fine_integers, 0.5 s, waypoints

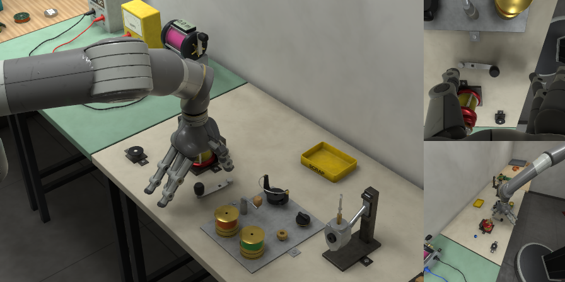R 542 -266 63, 0 0 -100, -93 37 0, 152, tips 0 -89 177, 30 125 157, 0 89 179, -30 123 159. Camera -539 -1030 1159, 67 45 -60, 53 -85 -4
54167,-26562,6265,-17613,25982,29,15230,0,-8941,17715,3034,12465,15702,0,8943,17868,-3034,12272,15884

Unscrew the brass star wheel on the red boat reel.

54584,-26043,7294,-17631,25965,19,13349,0,-7861,17554,3034,12448,15708,0,7641,17783,-3034,12468,15695
